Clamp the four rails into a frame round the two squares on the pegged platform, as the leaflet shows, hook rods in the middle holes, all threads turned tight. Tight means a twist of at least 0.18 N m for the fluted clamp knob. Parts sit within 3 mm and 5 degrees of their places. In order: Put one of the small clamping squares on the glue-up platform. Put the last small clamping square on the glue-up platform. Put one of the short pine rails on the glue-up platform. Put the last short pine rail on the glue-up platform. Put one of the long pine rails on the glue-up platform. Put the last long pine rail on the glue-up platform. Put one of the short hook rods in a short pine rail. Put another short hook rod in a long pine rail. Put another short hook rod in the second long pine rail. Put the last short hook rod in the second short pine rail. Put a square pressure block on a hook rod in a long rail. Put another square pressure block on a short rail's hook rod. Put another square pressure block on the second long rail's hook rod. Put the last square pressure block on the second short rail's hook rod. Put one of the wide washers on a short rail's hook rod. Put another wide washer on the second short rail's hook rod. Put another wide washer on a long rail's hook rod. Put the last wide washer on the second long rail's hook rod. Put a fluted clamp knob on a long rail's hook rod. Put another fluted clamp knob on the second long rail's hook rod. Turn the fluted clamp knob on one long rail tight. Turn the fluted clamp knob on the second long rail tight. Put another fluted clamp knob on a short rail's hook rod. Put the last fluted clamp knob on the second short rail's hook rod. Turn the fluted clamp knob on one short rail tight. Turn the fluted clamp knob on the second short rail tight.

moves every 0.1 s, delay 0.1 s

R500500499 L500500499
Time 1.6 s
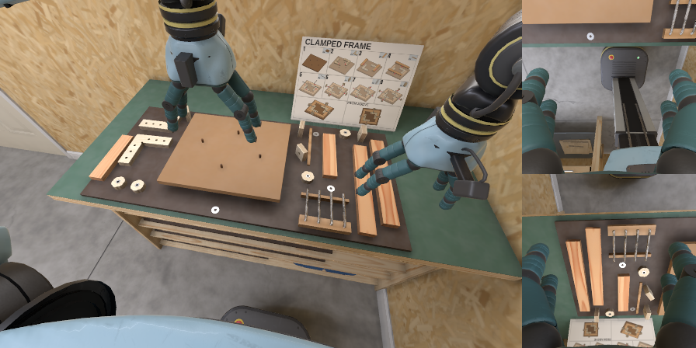C554 R558573300500600500402500519112t519434631i519566631m481566631r481434631e608504243 L479555319500600500598500481112t519566631i519434631m481434631r481566631e407515296 E511553

E491499
E473497
E455495
E454495
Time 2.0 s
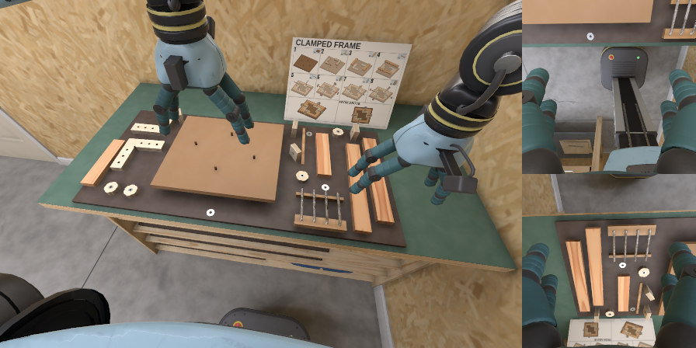C553 R554573303500600500401500513112t519434631i519566631m481566631r481434631e607505249 L474555318500600500599500487112t519566631i519434631m481434631r481566631e404515291 E508553

E468496
hold
hold
hold
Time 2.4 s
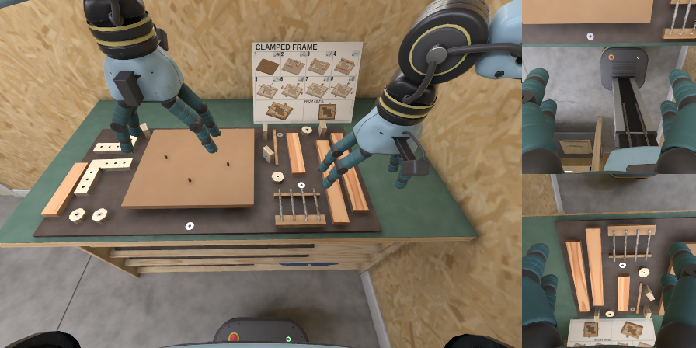C552 R544574310500600500400500499112t519434631i519566631m481566631r481434631e603505264 L462556313500600500600500501112t519566631i519434631m481434631r481566631e397515277 E500552

hold
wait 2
B501502500
B505510501
R499499499 B511523502
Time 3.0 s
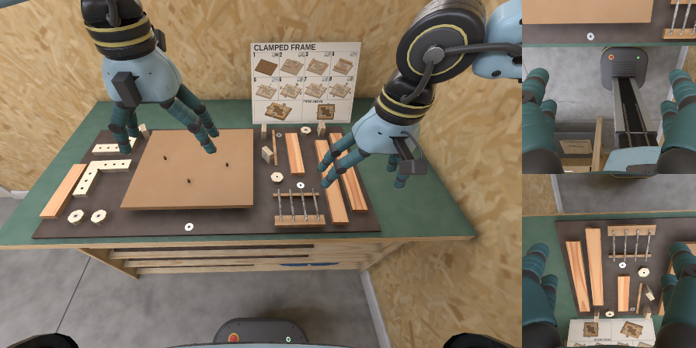C552 R543574310500600500400500499112t519434631i519566631m481566631r481434631e603505264 L462555313500600500600500501112t519566631i519434631m481434631r481566631e396515277 E500552

B517537503
L491501502 B521547503
B524552504
B524553504
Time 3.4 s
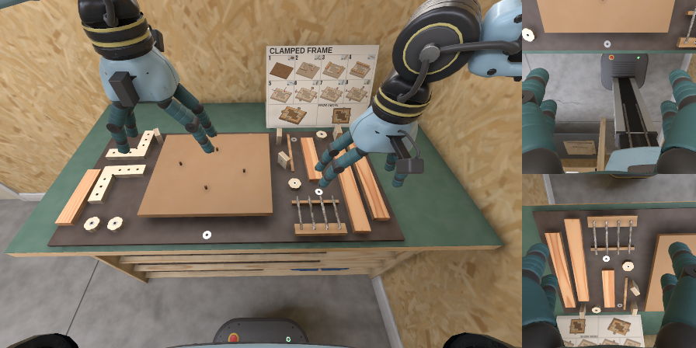C552 R542574310500600500400500499112t519434631i519566631m481566631r481434631e601504265 L461555314500600500600500501112t519566631i519434631m481434631r481566631e394516277 E500552

B523550504
B520543504
B515532503
B509520502
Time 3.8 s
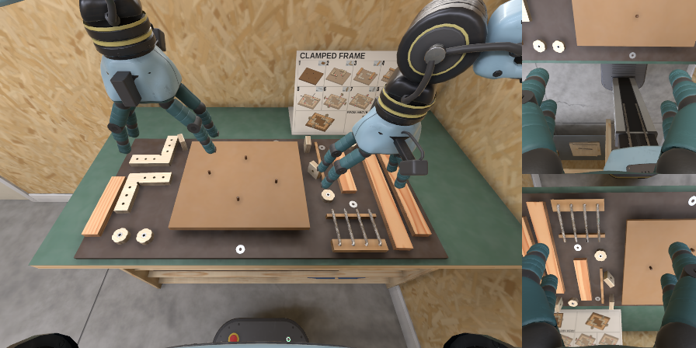C552 R544574310500600500400500499112t519434631i519566631m481566631r481434631e607505262 L462556313500600500600500501112t519566631i519434631m481434631r481566631e399515275 E500552

hold
hold
hold
hold
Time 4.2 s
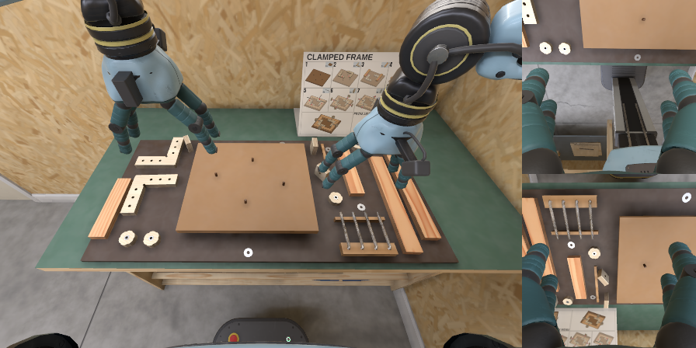C552 R544574309500600500400500499112t519434631i519566631m481566631r481434631e604505263 L462555313500600500600500501112t519566631i519434631m481434631r481566631e397515276 E500552

hold
hold
hold
hold
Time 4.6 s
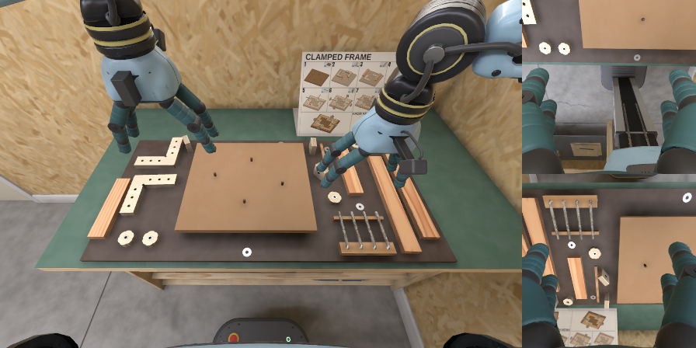C552 R543574310500600500400500499112t519434631i519566631m481566631r481434631e603505264 L462555313500600500600500501112t519566631i519434631m481434631r481566631e396515276 E500552

hold
hold
L502501498499500498500
L507503495496501494500
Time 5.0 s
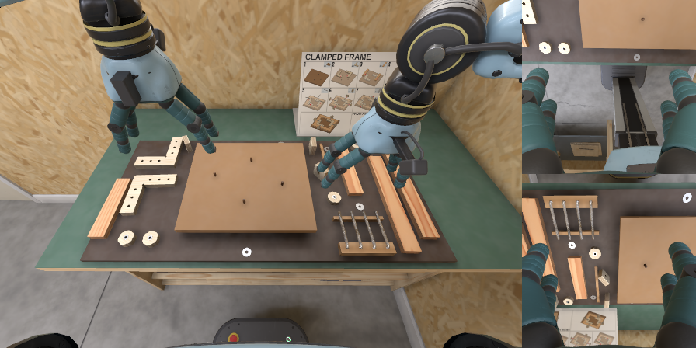C552 R543574310500600500400500499112t519434631i519566631m481566631r481434631e603505264 L462555313500600500600500501112t519566631i519434631m481434631r481566631e396515277 E500552

L515505491493501488500e497505501
L524506487489501482500e496507501
L532504483485501475500e494509500
L539499481482499468500e491513499
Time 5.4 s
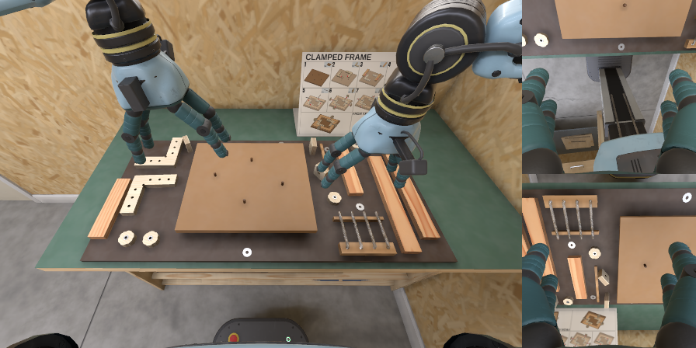C552 R543574310500600500400500499112t519434631i519566631m481566631r481434631e603505264 L468557310515598490599485501112t519566631i519434631m481434631r481566631e395517277 E500552

L545491483479495462500e489517499
L548481488477490456500e488519498
L547468499474484451500e486522497
L542457515472476448500e484524495
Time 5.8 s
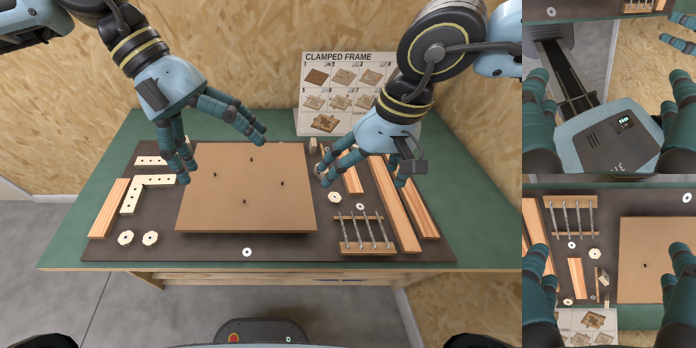C552 R543574310500600500400500499112t519434631i519566631m481566631r481434631e603505264 L486553304558576471581444516112t519566631i519434631m481434631r481566631e392521276 E500552

L531450537470467448500e484526494
L513452562467458451500e484526492
L492464585463450456500e483527489
L473484596460445463500e485523488
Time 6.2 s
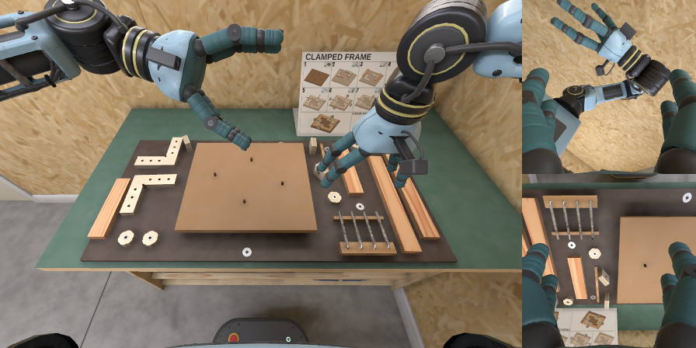C552 R543574310500600500400500499112t519434631i519566631m481566631r481434631e603505264 L496535319598517487521425563112t519566631i519434631m481434631r481566631e387529275 E500552

L468502588460447474500e489512489
L480511561462456486500e496497493
L501515527466467499500e504479497
L509524507466473510500e508468497
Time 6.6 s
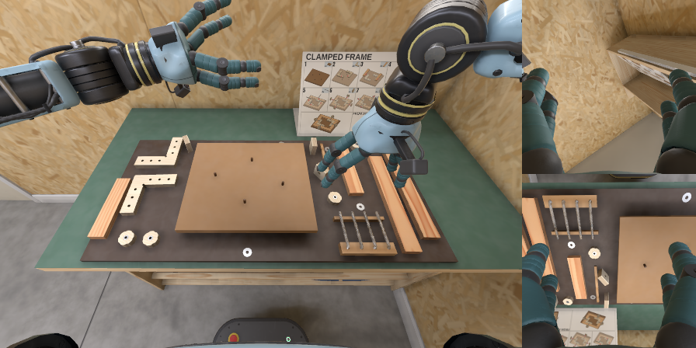C552 R544574310500600500400500499112t519434631i519566631m481566631r481434631e604505264 L488534348590495543458464583112t519566631i519434631m481434631r481566631e384534271 E500552

L489541508463470519500e508469495
L452555521459463522500e502480492
L419562526457458521500e497493491
L401563518456457519500e494503492
